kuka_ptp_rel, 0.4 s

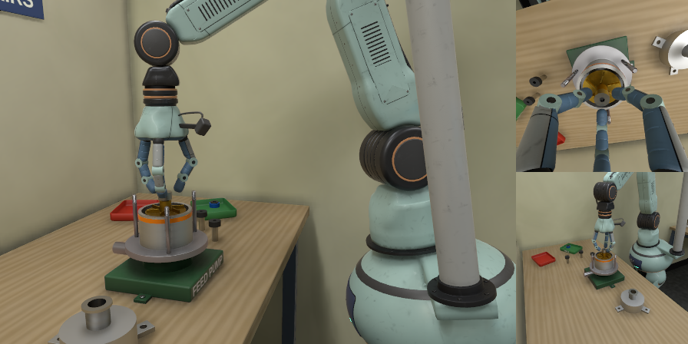R joints -22 4 108 -5 58 -24, 379 150 178, 0 0 -100, 67 74 0, 35, tips 0 -25 146, 22 13 146, -22 13 147. Torso joints 165. Base. Camera 26 799 356, 25 -95 -20, -97 -26 0

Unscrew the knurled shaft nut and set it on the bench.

PTP_REL {A1 -0.17, A2 0.09, A3 -0.10, A4 -0.41, A5 0.16, A6 51.31}
